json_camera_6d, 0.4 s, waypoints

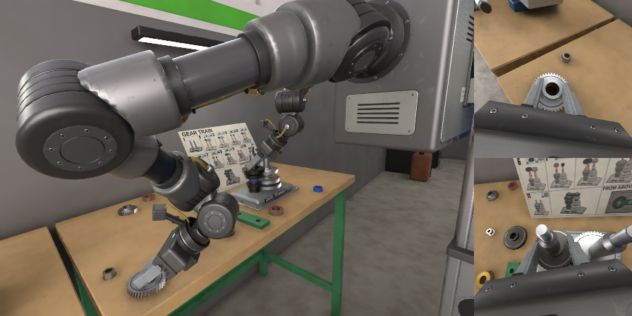R 63 23 897, -57 64 51, 50 -22 84, 52. L -190 241 496, -75 63 19, 6 -22 97, 38. Base. Camera 358, -6 -97 -22
{"right": {"position": [0.063, 0.023, 0.897], "rotation": [-0.648, -0.736, 0.195, 0.501, -0.218, 0.837], "gripper": 0.052}, "left": {"position": [-0.190, 0.241, 0.496], "rotation": [-0.658, -0.742, -0.128, 0.059, -0.220, 0.974], "gripper": 0.038}, "base": [0.000, 0.000, 0.000]}

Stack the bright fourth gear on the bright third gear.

{"right": {"position": [0.103, 0.017, 0.888], "rotation": [-0.668, -0.724, 0.170, 0.459, -0.221, 0.861], "gripper": 0.052}, "left": {"position": [-0.193, 0.200, 0.486], "rotation": [-0.663, -0.738, -0.128, 0.058, -0.221, 0.973], "gripper": 0.000}, "base": [0.000, 0.000, 0.000]}
